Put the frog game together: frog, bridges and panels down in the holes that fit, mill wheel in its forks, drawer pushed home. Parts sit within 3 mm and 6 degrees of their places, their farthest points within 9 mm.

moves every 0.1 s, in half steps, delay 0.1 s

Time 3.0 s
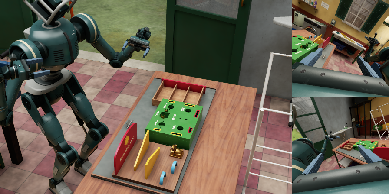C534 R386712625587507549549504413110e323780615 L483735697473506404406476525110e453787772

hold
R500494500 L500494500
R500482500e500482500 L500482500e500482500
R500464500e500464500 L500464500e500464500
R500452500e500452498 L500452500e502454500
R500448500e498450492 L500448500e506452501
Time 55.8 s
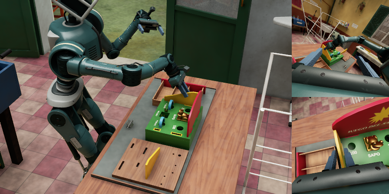C534 R554766648551584482466500406024e485705595 L511717723528506404407476472110e446769771

R477444441500524500500e485464462
R468464421500534500500e478474451
R462488406500540500500e476486448
R456508400500542502500
R456518396498544502500
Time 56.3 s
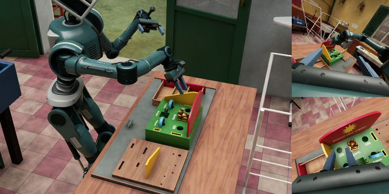C534 R546756630545584469442501418031e480700583 L511717723528506404407476472110e445769771

R456520396498544500500
R454522397500544500500
R453522395500546500500
R454522397498544500500
R454522397498544502500e461506457
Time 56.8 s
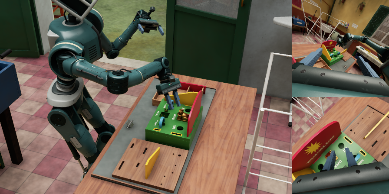C534 R534761602529584454414501448031e470703569 L511717723528506404407476472110e445769771

R454522397500544502500e457504455
R452520397500544500500e458508459
R452522399500544500500e456510462
R452522399498544500500e459510467
R452522399498546502500e459506469
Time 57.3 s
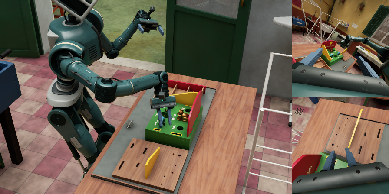C534 R522767575508584446401500486031e458705558 L511717723528506404407476472110e446769771

R453522401500544500500
R455522405500542500500
R459524412500540500500
R466528431500532500500
R476530450500524500500
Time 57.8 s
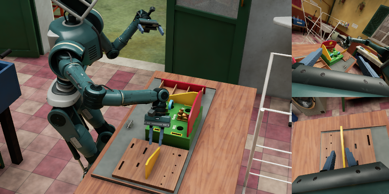C534 R510773550486584447403500525031e449708552 L511717723528506404407476472110e446769771

R486526472
R496520489500504500500
R498512498
hold
hold
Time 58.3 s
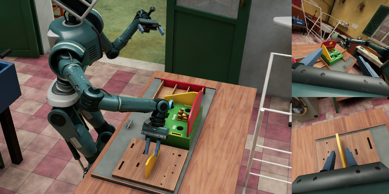C534 R507779545482584449405500532031e448710552 L511717723528506404407476472110e446769771

hold
R502506500
R502514500
R500526500
R500536500498500500500
R500542500
